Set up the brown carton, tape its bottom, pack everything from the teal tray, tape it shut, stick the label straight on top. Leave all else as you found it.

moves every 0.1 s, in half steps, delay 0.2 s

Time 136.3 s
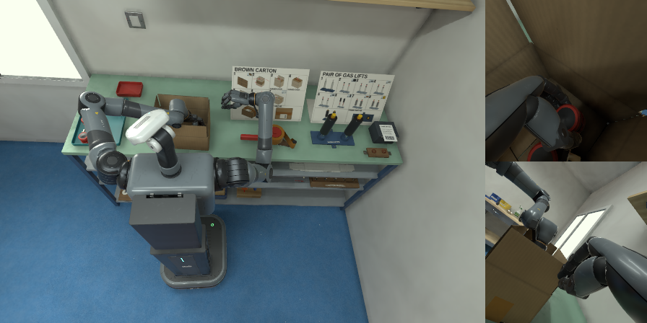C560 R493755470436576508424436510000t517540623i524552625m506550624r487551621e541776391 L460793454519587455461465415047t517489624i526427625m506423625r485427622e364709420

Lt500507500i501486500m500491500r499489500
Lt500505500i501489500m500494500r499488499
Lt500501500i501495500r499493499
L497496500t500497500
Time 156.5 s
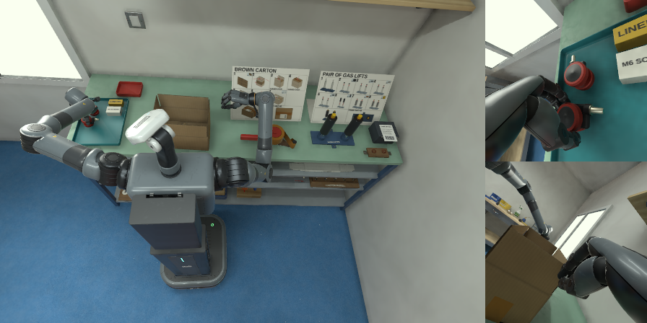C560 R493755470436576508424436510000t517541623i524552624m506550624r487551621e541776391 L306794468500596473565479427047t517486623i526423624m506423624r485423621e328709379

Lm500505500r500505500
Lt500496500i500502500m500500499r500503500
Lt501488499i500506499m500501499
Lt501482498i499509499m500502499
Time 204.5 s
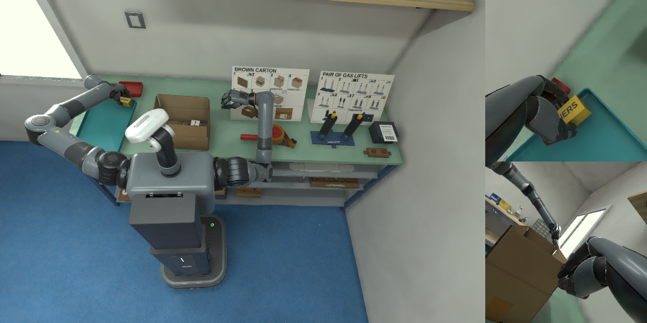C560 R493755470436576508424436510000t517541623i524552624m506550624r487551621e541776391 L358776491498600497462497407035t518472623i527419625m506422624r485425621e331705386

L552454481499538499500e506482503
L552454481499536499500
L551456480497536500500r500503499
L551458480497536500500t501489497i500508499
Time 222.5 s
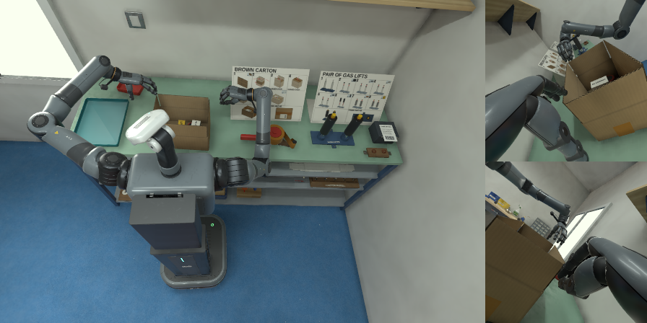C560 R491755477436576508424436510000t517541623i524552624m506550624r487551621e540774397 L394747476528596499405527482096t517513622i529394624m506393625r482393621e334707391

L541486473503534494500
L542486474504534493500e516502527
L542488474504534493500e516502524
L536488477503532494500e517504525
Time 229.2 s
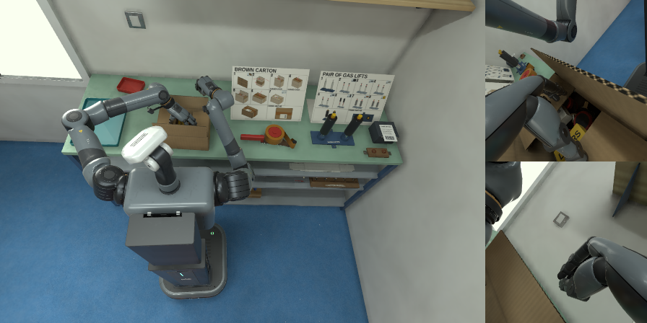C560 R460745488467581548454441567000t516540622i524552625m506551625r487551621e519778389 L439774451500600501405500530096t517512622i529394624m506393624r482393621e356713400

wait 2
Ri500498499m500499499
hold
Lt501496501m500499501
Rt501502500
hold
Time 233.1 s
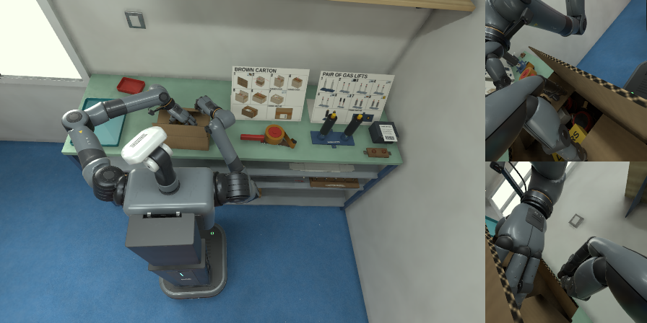C560 R460760468462582544446442562000t516544620i524554626m506553626r487551621e526786370 L439776451500600501404500529096t517509622i529394624m506392624r482393621e356713400

hold
R501514504499492499500t499497501i500499500 L500490497497492500500t500487503i500504501m500504500r500505500
R503520503499482499500 L498472493499482501500t499482502i499509501m500510500r501510500
R501524501499476499500i500499500e526488508 L497454492500474500500t500482502i499511501m500512500r501511500
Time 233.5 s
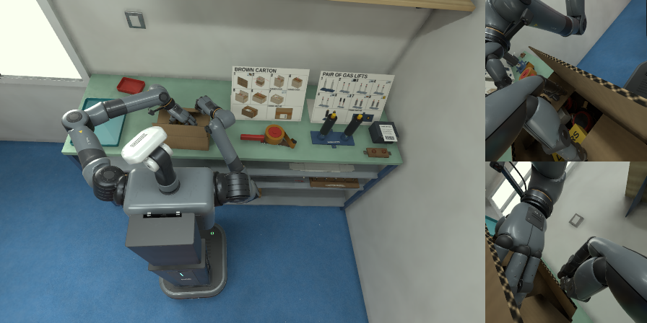C560 R460761468462582542445443561000t515543620i524553626m506552626r487551621e527786370 L439775451500600500404500526096t517508622i529395624m506393624r482394621e355713400

R501524499497472497500i500499500 L497444489500468500500i499512500m500513500r501511500
R501524499497470497500m500499499 L497440486500466500500t500492500i499511500m500513501r501511500e474452469
R500524500497470497500t500502499i500495498m500497498 L498442487500466500500t500494500i499511500m500512501r501511500
R500522503497472497500t501514495i499488495m500493497 L503450489500464500500t500494500i499511500m500512500r501511500
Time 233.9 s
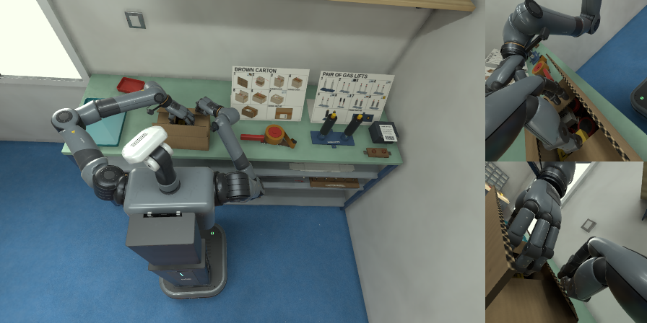C560 R460765468455583533433445549000t515544620i524553626m506552626r487551621e533782373 L439763448500600501400500504064t517490624i527410625m506408625r483408621e350704394

R501520504499476499500t503524487i499482491m500490495 L506460489500464500500t500493500i499511500m500512500r501511500
R501516504499480499500t504522489i498481492m500488495r500496500 L508466489500466500500t500492500i499511500m500512500r501512500
R501516504499480496500t504517492i499484493m500489495 L510470490500466500500t500492500i499512500m500512500r501512500
R501516504499480496500t504512495i499487495m500490496 L513472490500466500500t500491500i499506500m500506500r501511500
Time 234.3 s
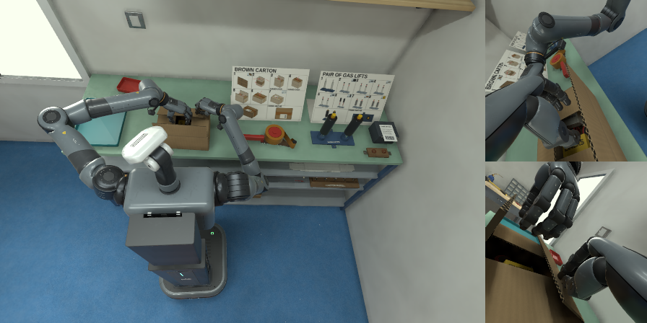C560 R460768468451584524424446536000t514547619i524551625m506552626r487551621e537779378 L440753445500600501403500477042t517482624i526424625m506423625r485422621e346697389

R500516506497480497500t503509498i499491497m500493497 L513472490500466500500t500497500i499506500m500506500r501506500e497470483
R502514507497480497500t503504500i500494498m500494497 L511472489500466500500t500496500m500504500r500504500e500472486
R502514507499482496500t503500501i500497499m500496498 L511474489500466500500t501489497i499509498m500505499e501474487
R500514506500484497500 L511482483500466500500t500498500i500501500m500502500
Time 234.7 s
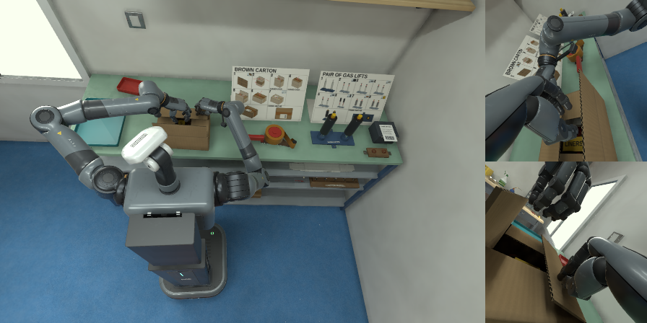C560 R460769468449585514418447523000t515546620i524551625m506552626r487548621e537775383 L443746442500600500413500450025t517474624i525433625m506432625r486433621e346691385

R500514506500486497500t503500501i500496498m500497497r500504500 L512488479499464501500
R500512506499490499500t503502500i500495497 L511494474497464503500t499504501
R500510506499492499500t503503500i500494497m500496497 L511500472496466504500i500499500
R499510504500494497500t503504499i499494497 L512500470494466503500
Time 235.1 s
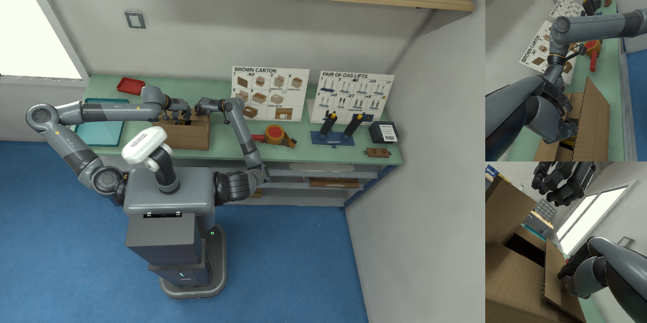C560 R460771468449586510416448516000t515546621i524552625m506552626r487550621e536773386 L445743437499600499428498431022t517472624i525434625m506434625r486434621e346687384

R499512504500492497500t503505499i499493497 L512500470496466501500
R499512504499492499500t503506498m500495497 L511500469497466503500
R500510506499494499500t502503500i500495498m500496498 L511502472496466504500
R500510506499494499500t501496501i500499499m500498499 L511508477494466503500e530478515
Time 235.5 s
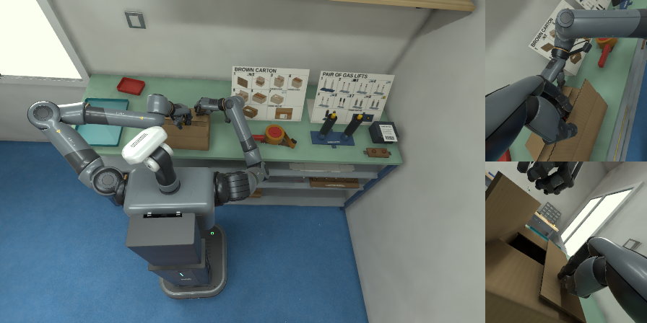C560 R460771469449586508415449511000t515546621i524551625m506553625r487551621e536772388 L448743430497600495448495415022t517473624i525434625m506434625r486434621e349684385

L510512487494468503500
R500508503499498499500t501495501i500499500 L506514494494474503500
R500508503 L503514500494480503500
Ri500500499m500498499 L503510503
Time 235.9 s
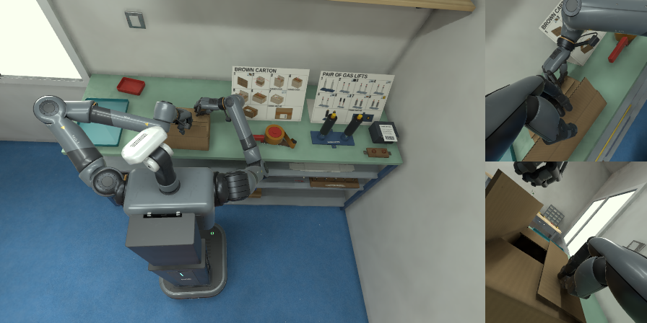C560 R460772469450586505414449509000t515545620i524552625m506553626r487551621e535771390 L450745426497599490470490405022t517473624i525434625m506434625r486434621e355681389

Rt501506496i499493496m500495497 L501504501500496500500
Rt502511494i499489495m500493496
Rt501508496i499492496m500494497
Rt501502499i499494498m500494498r500496500 L500500503
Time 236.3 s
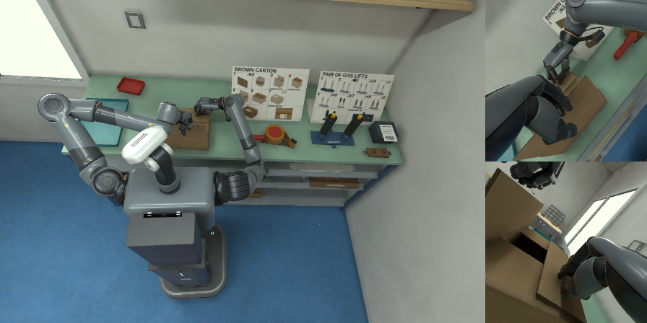C560 R460772469450586505414449509000t515546619i524551625m506553625r487551621e535771390 L450747426497599489475488404022t517473624i525434625m506434625r486434621e356681390

Rt501497502i500497500m500495499 L500502503
R500510503t502498502i500496499 L499516504497502500500
R500514503 L499528507497504500500
R501514501 L499528518
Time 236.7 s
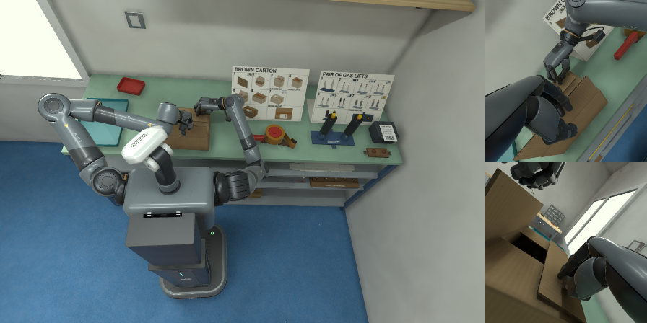C560 R460772469450586505414449509000t515546620i524552625m506552626r487548621e535771390 L450748426497599488474488404022t517473624i525434625m506434625r486434621e356681391

R501512501i500495498 L500522528
Rt502500501m500495498 L499520535m500498500
L496526541r500499500
R500512503i499494498 L491534544
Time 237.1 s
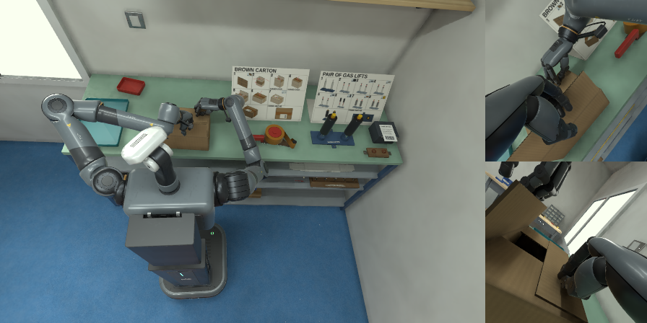C560 R460772469450586506414449509000t515546620i524552625m506552626r487548621e535771390 L450752431497599489473489404021t517473624i525434625m506436624r486434621e357684393

Rt502500501 L484540545499498499500m500496501r500498500
L475540548504494499500m500497500e493520504
L467544551508490497500r500497500e484522499
L461546557513488496500m500496501r500498500e482530499
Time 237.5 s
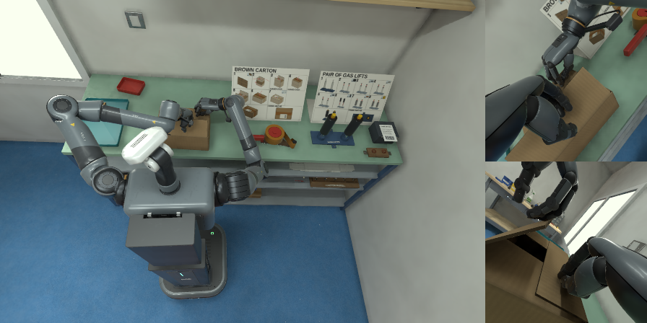C560 R460772469449586506414449509000t515547621i524553625m506552626r487548621e535771390 L447759442497600492475491403021t517473624i525434625m506436624r486434621e357688395

R499510501 L464548563513486496500m500494502
R499508501 L477540570508490497500r500501500
R500506503 L492532568i500496501m500495502r500501500
R500504503 L498530545500498500500
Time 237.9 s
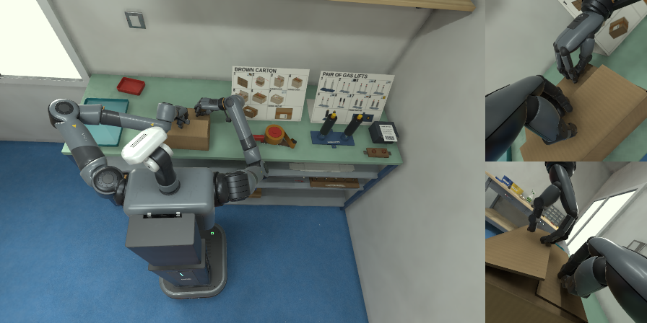C560 R460772469450586506414449509000t515546621i524553625m506552626r487548621e535771390 L441767453500600499482499402021t517473624i525437624m506434624r486432621e355695396

L500532517i500497501m500501500
Rm500497497r500502500 L499524507m500503499
Rt502501500i500494497m500497497r500504500 Lt501496499i500499500
Rt502502500 Lt501495499m500502500
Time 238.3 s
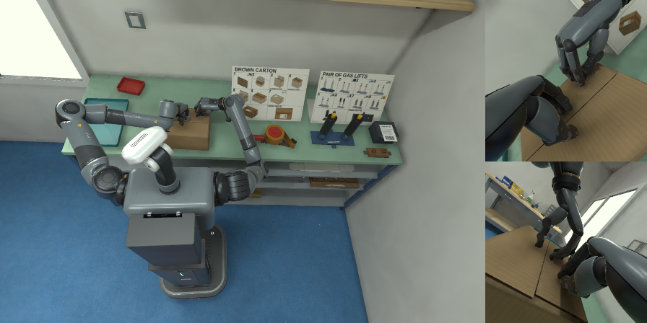C560 R460772469450586505414450509000t515546621i524552625m506552626r487548621e535771390 L441770459500600500483500401027t516476624i525434625m506432625r486433621e357698399

Rt503503499i499493497m500496497 Lm500501500
R501502504i499493498m500496498 L497516503t501497499i500495500m500497500r500497500
R520490505t502493502i500502500m500504500r499508501 L497506503t501503499i501489500m500490500r499491500
R547474506t501476503i501515501m500514500r498521501 L497494503t502511500i502481500m500487500r499486500e499488496
